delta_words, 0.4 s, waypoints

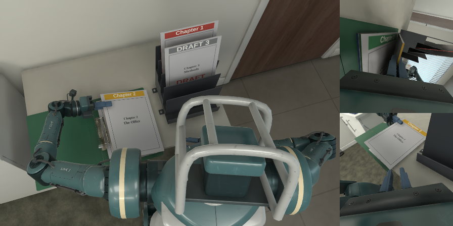R 112 1153 332, -82 50 27, 31 1 95, 20. L -203 1175 503, 92 30 27, 28 -95 9, 3. Base. Camera 1235, 4 93 37, 100 -5 0

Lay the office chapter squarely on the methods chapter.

R right 0 L right 0 tipnear 1 tipleft 1 open 37 B500500500
